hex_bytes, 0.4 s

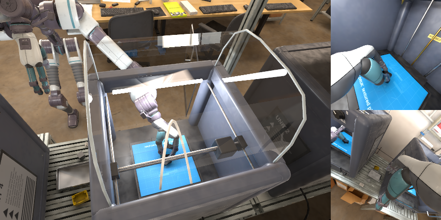R -424 588 568, 0 100 0, 26 0 -97, 119, tips 21 -14 152, 30 130 154, 6 130 155. L 82 829 362, -5 70 -72, -100 0 7, 1, tips 21 -44 153, 24 -77 154, 9 -54 85. Camera 1023, 8 80 60, 100 -9 0

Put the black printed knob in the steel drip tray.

7FF8008008008008000008008008008008008008008008007558026BA800800800FFF8087F47F98008008008017FF7D7
